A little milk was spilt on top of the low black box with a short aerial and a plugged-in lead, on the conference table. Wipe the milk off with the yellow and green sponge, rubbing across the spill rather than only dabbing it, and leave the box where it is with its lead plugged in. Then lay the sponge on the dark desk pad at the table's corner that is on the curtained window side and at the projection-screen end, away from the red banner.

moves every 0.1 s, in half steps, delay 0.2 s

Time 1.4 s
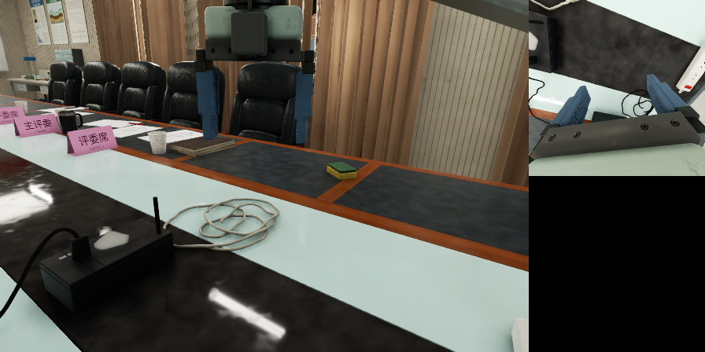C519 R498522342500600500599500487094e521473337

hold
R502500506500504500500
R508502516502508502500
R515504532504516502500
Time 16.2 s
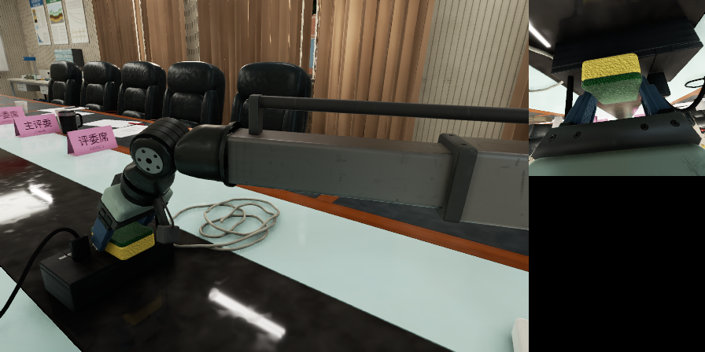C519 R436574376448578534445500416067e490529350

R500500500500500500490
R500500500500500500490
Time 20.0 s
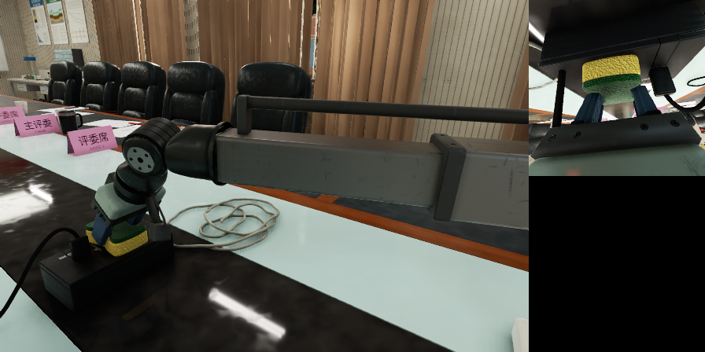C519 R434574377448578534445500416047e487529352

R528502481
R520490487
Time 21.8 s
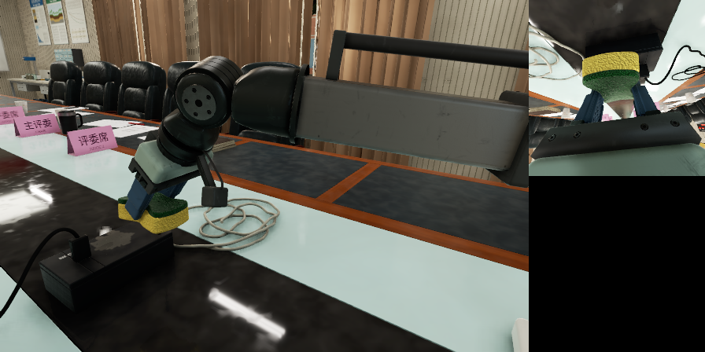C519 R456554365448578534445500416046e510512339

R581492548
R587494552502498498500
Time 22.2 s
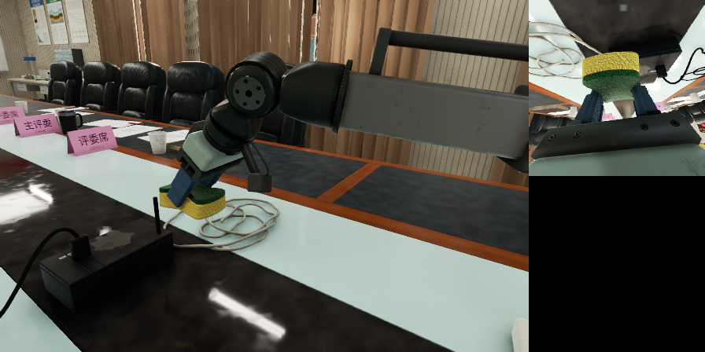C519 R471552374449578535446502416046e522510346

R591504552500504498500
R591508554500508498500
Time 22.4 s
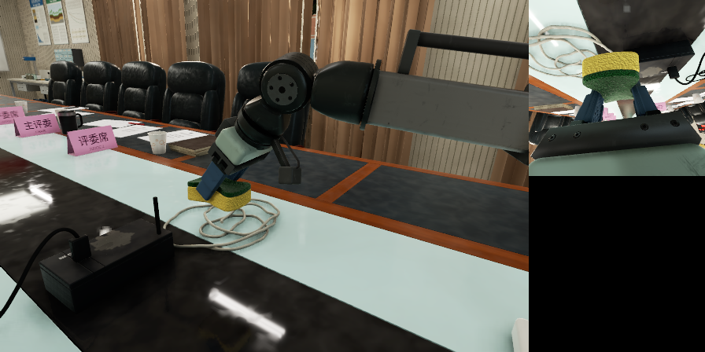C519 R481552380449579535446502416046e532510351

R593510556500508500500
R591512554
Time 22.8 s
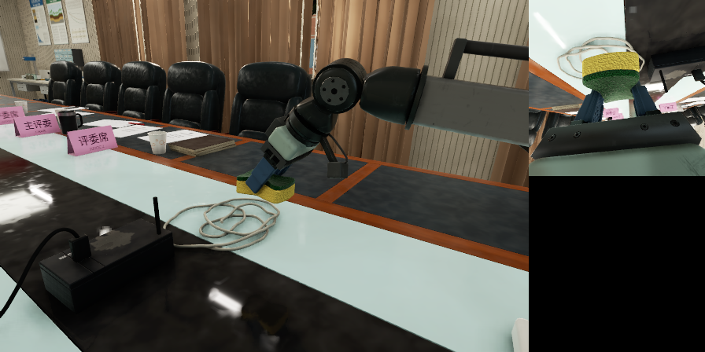C519 R501554392450579537443502418046e550512359

R589512554
R593512554500504498500
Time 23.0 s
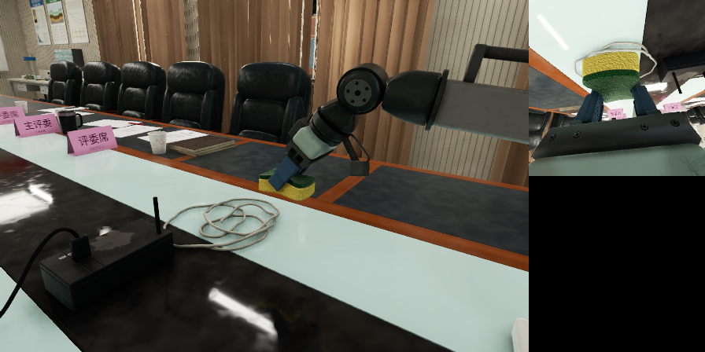C519 R511555398451579537442501419046e559513364

R593512554500506498500
R589512554
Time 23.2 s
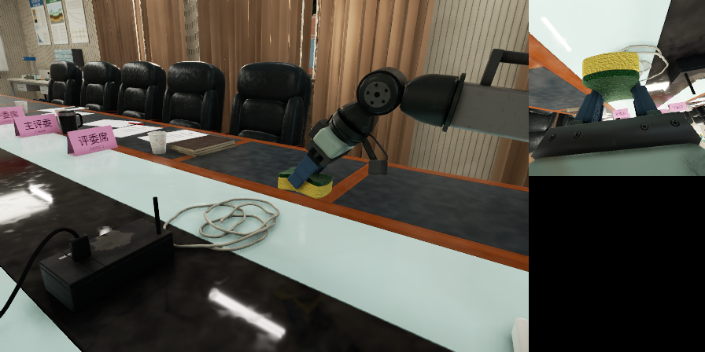C519 R521557404451579537441501420046e568514369

R589512554500504500500
R591512554500506500500
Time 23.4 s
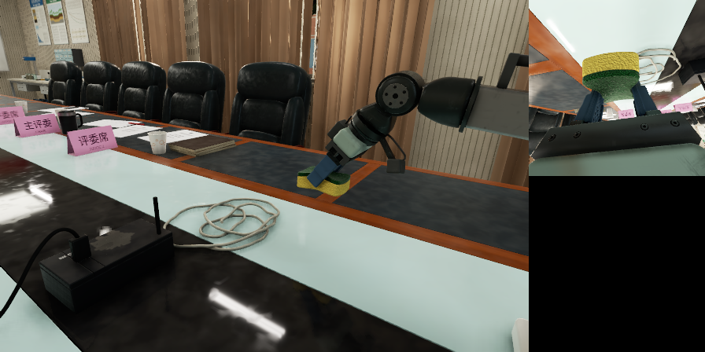C519 R531558410453579538439502421046e577515373

R591512554
R589512554500504500500
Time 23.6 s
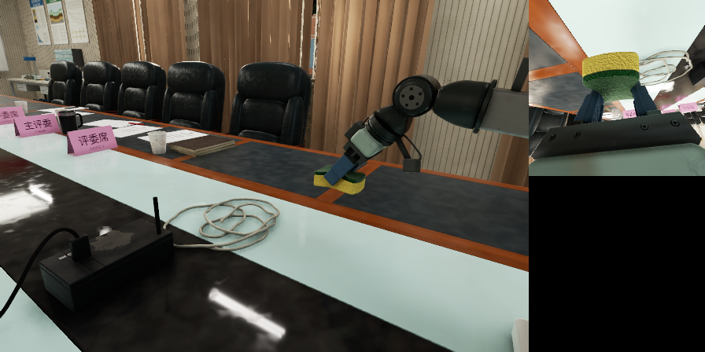C519 R541559416453579539438501422046e586516378

R593512554498506500500
R589512552
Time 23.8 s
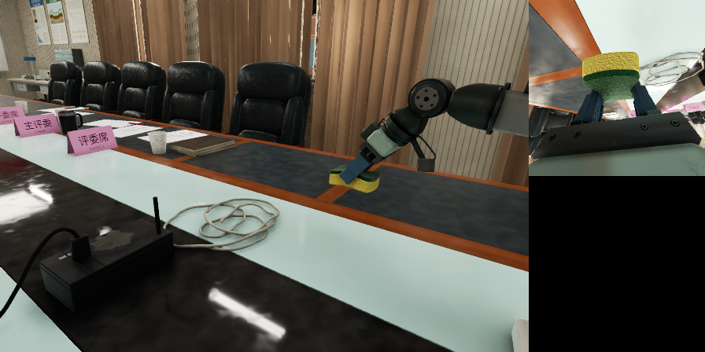C519 R551561422453579539437501423046e594517382

R591512554500504498500
R591512554500506498500
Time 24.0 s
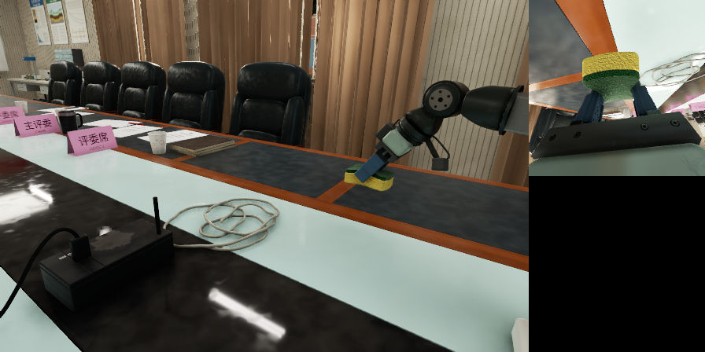C519 R561562428454580539435500424046e603519387

R589512554
R593514554500504500500
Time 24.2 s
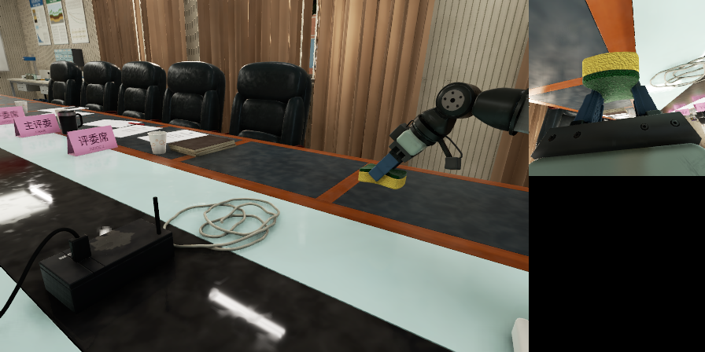C519 R571563434455580540434501425046e611520391

R589514552500506500500
R591514554500506498500
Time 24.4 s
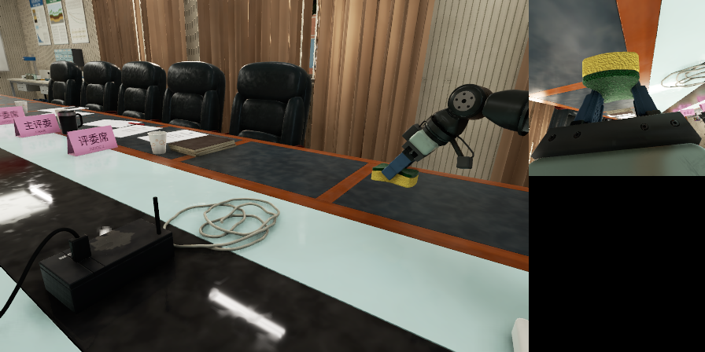C519 R581565440455580540433500426046e619521396

R585516552498506498500
R579520548498506500500
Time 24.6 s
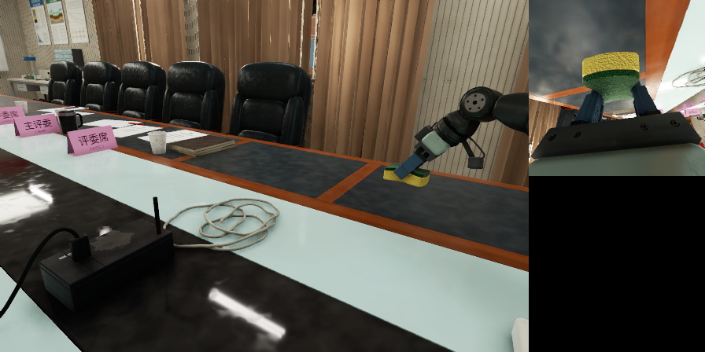C519 R591566446456580541431500427046e627522400

R575528544
R565538540
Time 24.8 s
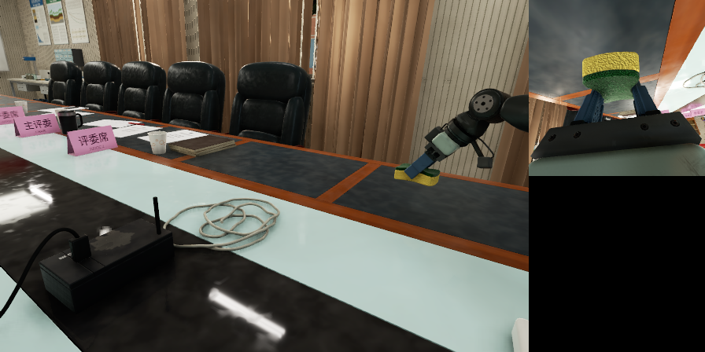C519 R600568452457580541430500429046e635523405

R551550531
R537558523
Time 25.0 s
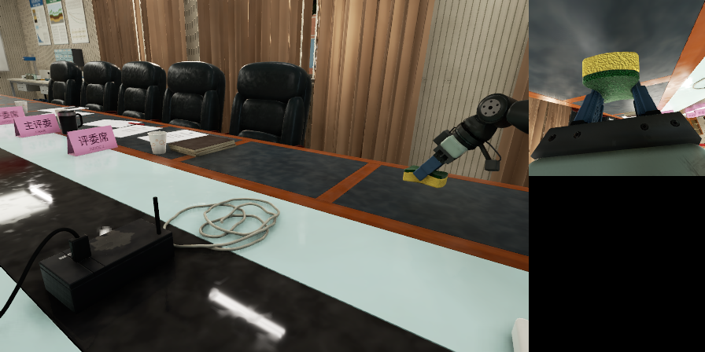C519 R608572457457580542430499429046e641526409

R526552515
R514540508
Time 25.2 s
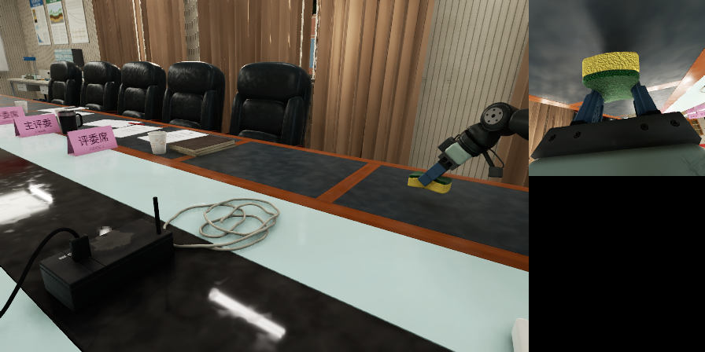C519 R613578460457580542430500429046e646530412

R506530504
R504526500
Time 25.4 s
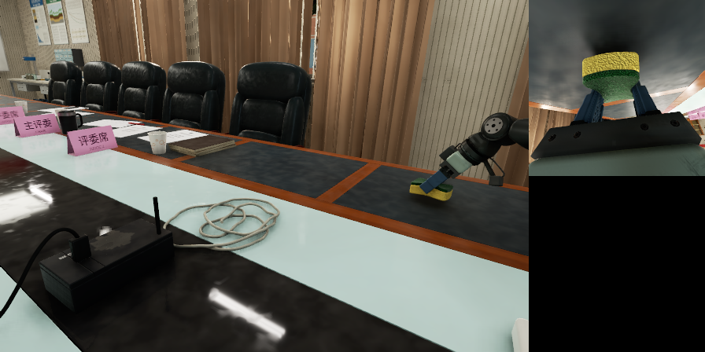C519 R615583461458580542429500429046e649535414

R502514500
hold
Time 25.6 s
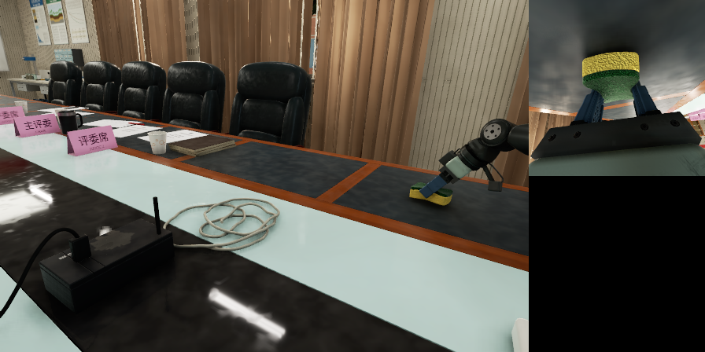C519 R616586462458580542429500429046e649538414

hold
R500502500500500500529
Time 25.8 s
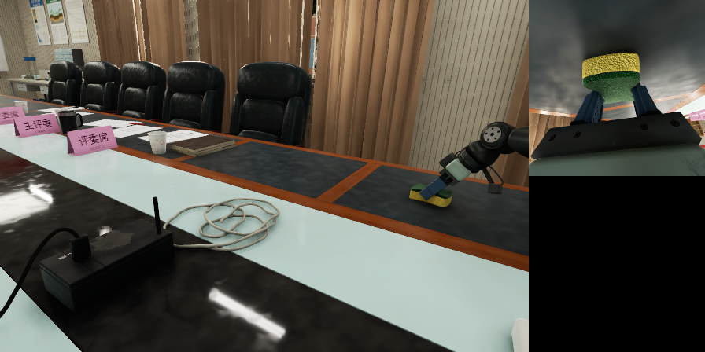C519 R616587462458580542429500429046e649539414

hold
hold
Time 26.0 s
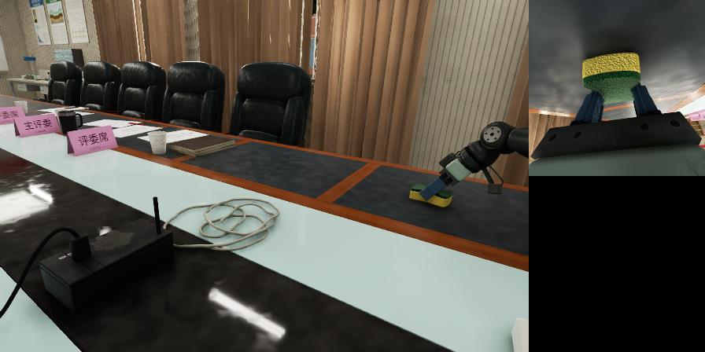C519 R616587462458580542429500429046e649539414

hold
hold
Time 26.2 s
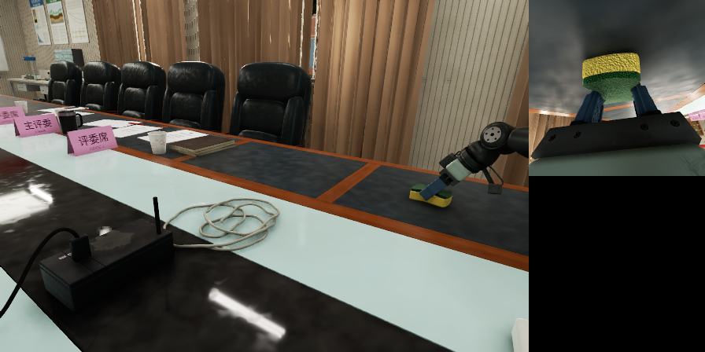C519 R616587462458580542429500429046e649540414

hold
hold
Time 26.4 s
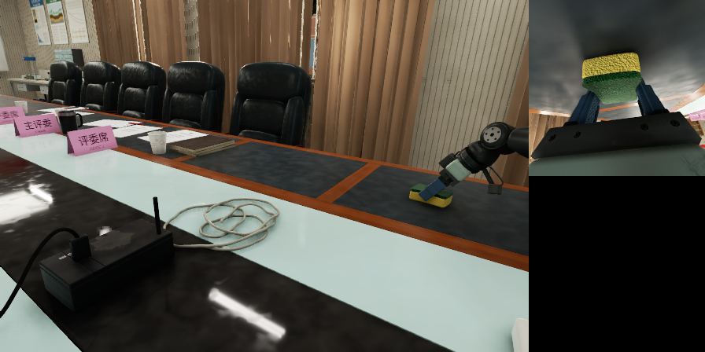C519 R616587462458580542429500429063e649540414

hold
R500496498500500500519
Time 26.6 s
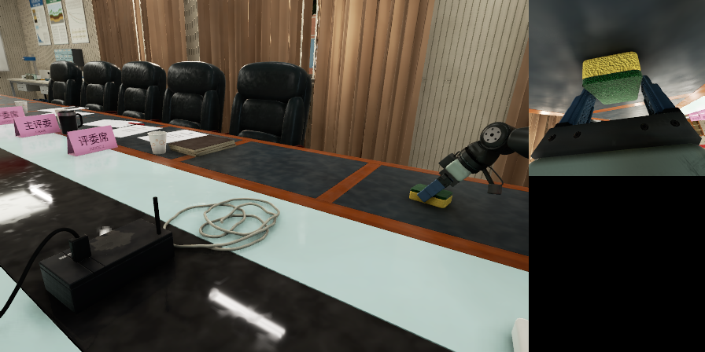C519 R616587462458580542429500429075e649540414

R504484494
R508468490
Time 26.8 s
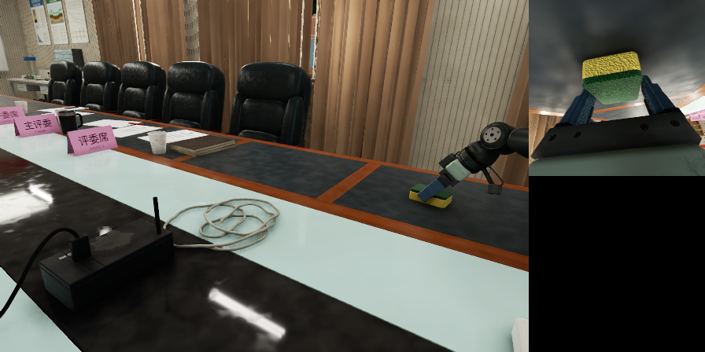C519 R616587462458580542429500429080e649540414

R514442486
R516420484
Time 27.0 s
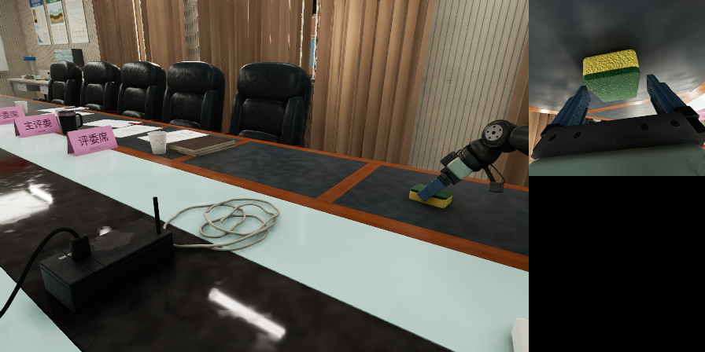C519 R617585461458580542429500429094e650538414

R514414486
R510416490
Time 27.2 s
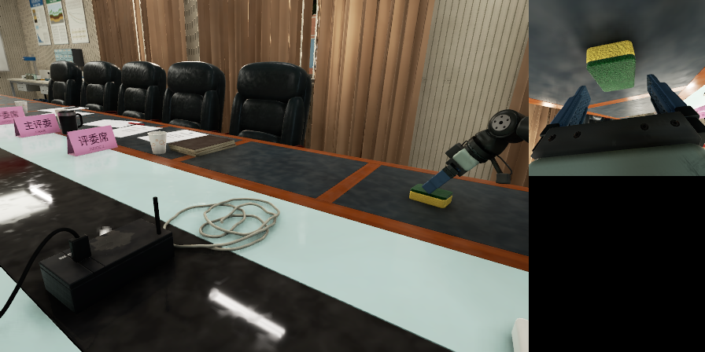C519 R618578459458580542429500429094e651533412

R506432492
R504452496
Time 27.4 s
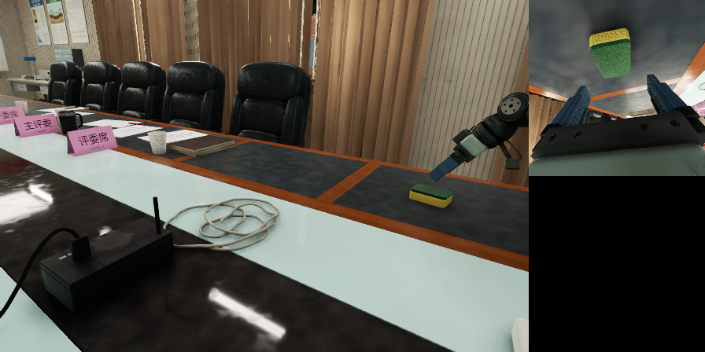C519 R620568458458580542429500429094e653525410

R502478498
hold
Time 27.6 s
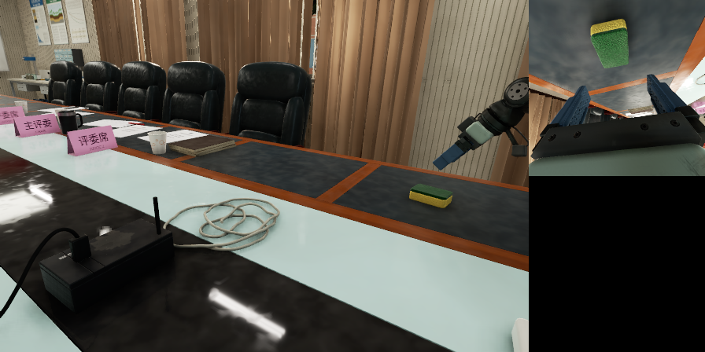C519 R621561457458580542429500429094e653519409

hold
hold
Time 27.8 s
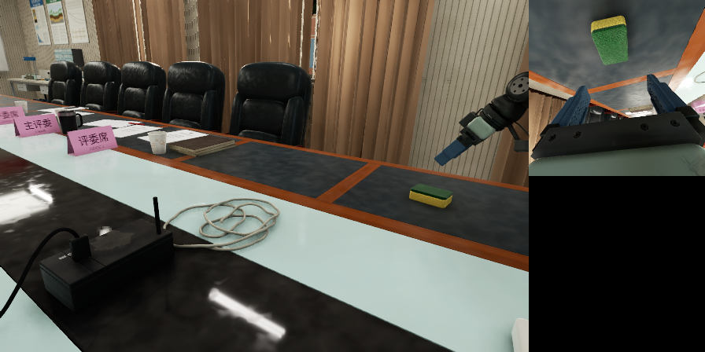C519 R621559457458580542429500429094e654516409

hold
hold
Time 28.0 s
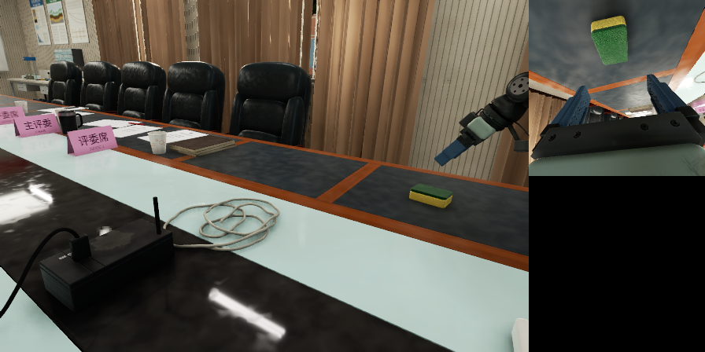C519 R621559457458580542429500429094e654516409

hold
hold
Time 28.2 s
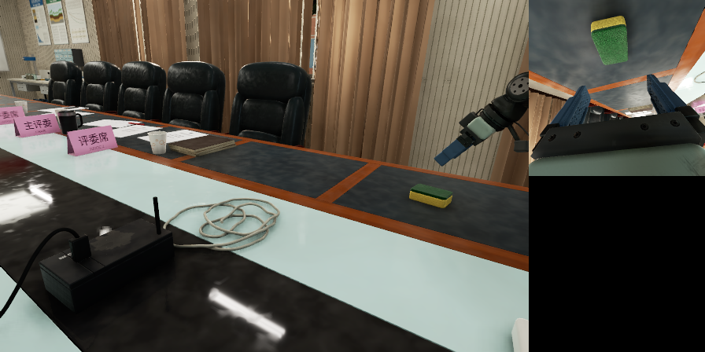C519 R621559457458580542429500429094e654516409

hold
hold
